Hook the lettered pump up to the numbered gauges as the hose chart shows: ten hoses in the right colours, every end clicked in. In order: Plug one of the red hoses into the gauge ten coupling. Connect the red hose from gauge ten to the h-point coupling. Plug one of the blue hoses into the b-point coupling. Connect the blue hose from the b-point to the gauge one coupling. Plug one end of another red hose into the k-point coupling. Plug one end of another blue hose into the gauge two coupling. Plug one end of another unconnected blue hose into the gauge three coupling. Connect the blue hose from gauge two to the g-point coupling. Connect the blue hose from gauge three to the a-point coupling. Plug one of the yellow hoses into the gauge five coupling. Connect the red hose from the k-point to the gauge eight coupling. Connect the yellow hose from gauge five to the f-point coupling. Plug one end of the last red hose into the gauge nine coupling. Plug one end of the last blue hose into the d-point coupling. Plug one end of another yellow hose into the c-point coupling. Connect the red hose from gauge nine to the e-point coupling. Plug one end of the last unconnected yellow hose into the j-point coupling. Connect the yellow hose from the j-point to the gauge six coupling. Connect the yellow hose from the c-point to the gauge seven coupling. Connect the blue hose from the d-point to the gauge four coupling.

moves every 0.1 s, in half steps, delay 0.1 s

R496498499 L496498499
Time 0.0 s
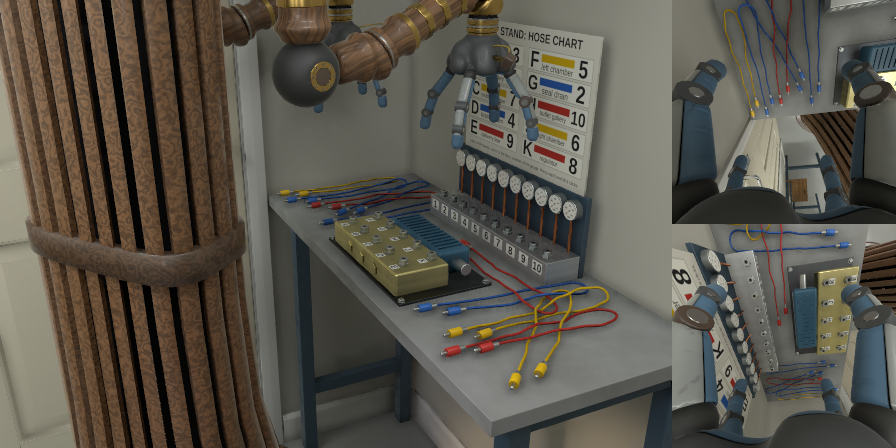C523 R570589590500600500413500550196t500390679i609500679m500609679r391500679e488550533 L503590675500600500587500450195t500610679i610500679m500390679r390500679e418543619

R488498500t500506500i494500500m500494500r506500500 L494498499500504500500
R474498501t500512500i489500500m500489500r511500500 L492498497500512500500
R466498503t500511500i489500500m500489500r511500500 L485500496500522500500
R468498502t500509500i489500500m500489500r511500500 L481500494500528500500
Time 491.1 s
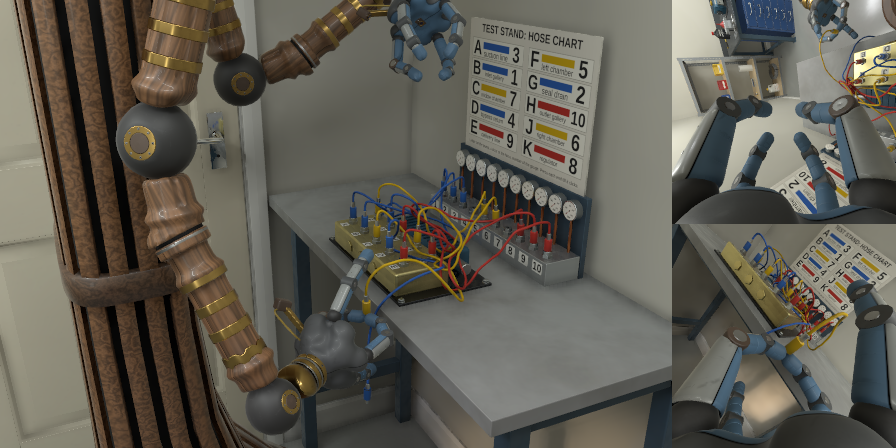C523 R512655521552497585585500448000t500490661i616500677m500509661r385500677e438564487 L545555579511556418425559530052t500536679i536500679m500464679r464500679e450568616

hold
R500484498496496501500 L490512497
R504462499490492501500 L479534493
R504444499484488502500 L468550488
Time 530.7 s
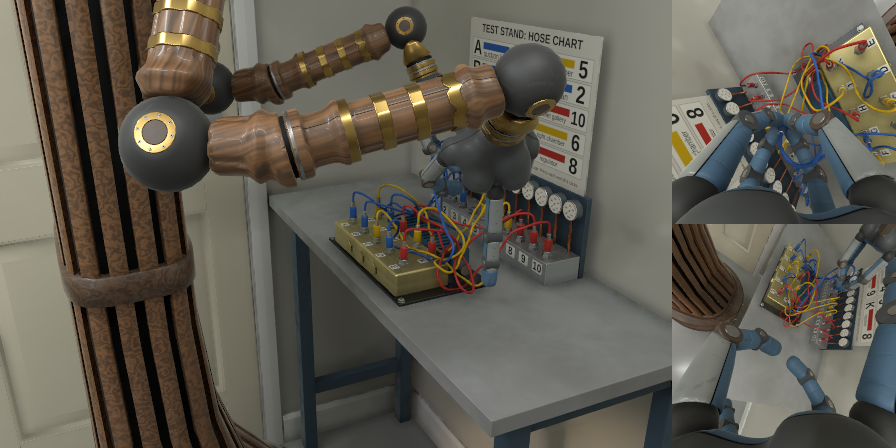C523 R549589498491571570599500513018t500482662i646500657m500519663r354500658e452554444 L561606586536590475421515440008t500512678i514500679m500485678r486499678e435570610

L524522571508470515500
L524522571508470515500
L524520571510470515500
L522520572510468515500
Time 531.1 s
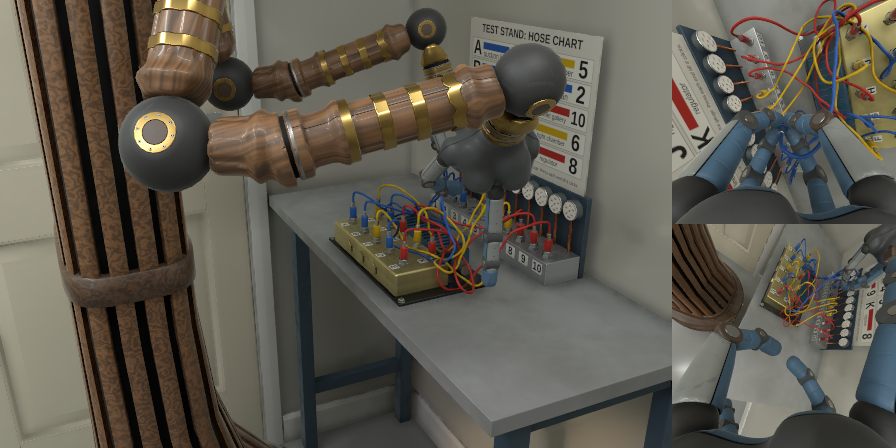C523 R549589498491571570599500513018t500482662i646500657m500519663r354500658e452554444 L567611602528595489436510424008t500512678i514500679m500485678r486499678e444569612

L522522572510468515500
L524524571510470515500
L525530569508472513500
L525540563508476511500
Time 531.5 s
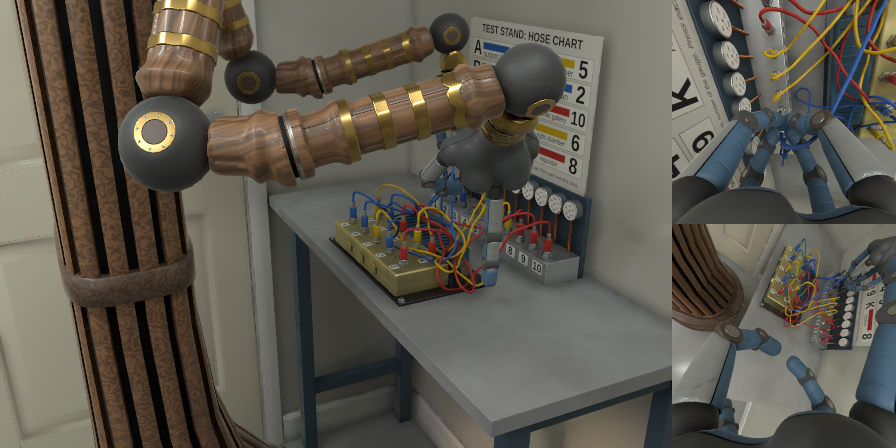C523 R549589498491571570599500513018t500482662i646500657m500519663r354500658e452554444 L573617618518598501454510412008t500512678i514500679m500485678r486499678e455566615

L520554542505484507500
L513562518
L503552506
L498536500
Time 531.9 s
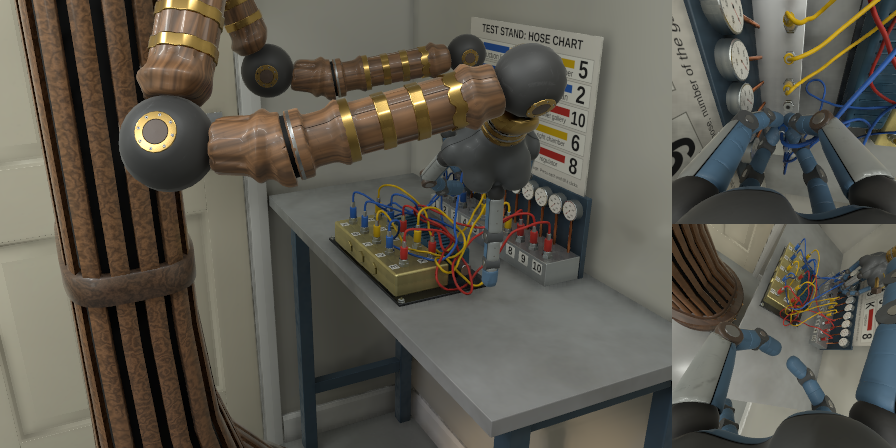C523 R549589498491571570599500513018t500482662i646500657m500519663r354500658e452554444 L577630626512599506463510408008t500512678i514500679m500485678r486499678e464564617

L496520499
L496510501t500476483i464500473m500535474r534501474
L498504500t500479486i469500478m500530479r529501479
hold
